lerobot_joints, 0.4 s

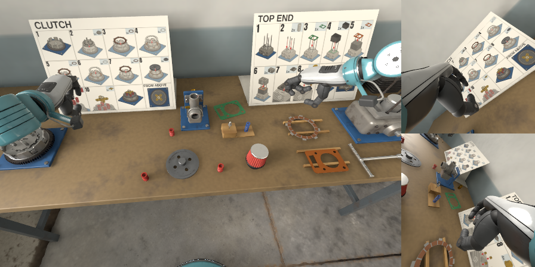R joints 67 66 -57 93 96 -51 -32, 567 -324 921, 16 6 -99, 66 74 15, 18, tips 17 23 106, 17 70 108, 6 43 74. L joints 58 66 -58 123 14 -62 71, 576 306 943, 45 5 -89, -89 -7 -46, 13, tips 17 -27 106, 18 -67 107, 6 -43 74. Torso joints 254. Base. Camera 164 -5 1301, 61 -4 -79, -7 -100 0
{"right_j1.pos": 67.4, "right_j2.pos": 66.1, "right_j3.pos": -57.0, "right_j4.pos": 93.5, "right_j5.pos": 95.9, "right_j6.pos": -50.9, "right_j7.pos": -32.1, "right_grip.pos": 19, "right_thumb_x.pos": 17.0, "right_thumb_y.pos": 23.5, "right_thumb_z.pos": 106.3, "right_index_x.pos": 17.1, "right_index_y.pos": 70.0, "right_index_z.pos": 107.7, "right_middle_x.pos": 6.3, "right_middle_y.pos": 43.3, "right_middle_z.pos": 74.0, "left_j1.pos": 57.8, "left_j2.pos": 65.8, "left_j3.pos": -58.0, "left_j4.pos": 122.6, "left_j5.pos": 13.7, "left_j6.pos": -61.8, "left_j7.pos": 70.7, "left_grip.pos": 14, "left_thumb_x.pos": 17.0, "left_thumb_y.pos": -26.9, "left_thumb_z.pos": 106.2, "left_index_x.pos": 17.5, "left_index_y.pos": -66.9, "left_index_z.pos": 107.5, "left_middle_x.pos": 6.2, "left_middle_y.pos": -43.3, "left_middle_z.pos": 74.1, "t1.pos": 254.3, "forward.pos": 0.0, "left.pos": 0.0, "turn_left.pos": 0.0}

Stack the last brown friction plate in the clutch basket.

{"right_j1.pos": 68.6, "right_j2.pos": 57.1, "right_j3.pos": -57.5, "right_j4.pos": 77.0, "right_j5.pos": 103.7, "right_j6.pos": -65.6, "right_j7.pos": -56.6, "right_grip.pos": 19, "right_thumb_x.pos": 16.7, "right_thumb_y.pos": 23.0, "right_thumb_z.pos": 106.3, "right_index_x.pos": 16.3, "right_index_y.pos": 70.4, "right_index_z.pos": 107.6, "right_middle_x.pos": 6.3, "right_middle_y.pos": 43.5, "right_middle_z.pos": 73.8, "left_j1.pos": 57.8, "left_j2.pos": 65.6, "left_j3.pos": -58.0, "left_j4.pos": 122.6, "left_j5.pos": 13.8, "left_j6.pos": -62.0, "left_j7.pos": 70.5, "left_grip.pos": 14, "left_thumb_x.pos": 17.0, "left_thumb_y.pos": -27.0, "left_thumb_z.pos": 106.2, "left_index_x.pos": 17.5, "left_index_y.pos": -66.8, "left_index_z.pos": 107.5, "left_middle_x.pos": 6.2, "left_middle_y.pos": -43.3, "left_middle_z.pos": 74.3, "t1.pos": 254.3, "forward.pos": 0.1, "left.pos": -0.1, "turn_left.pos": 0.0}
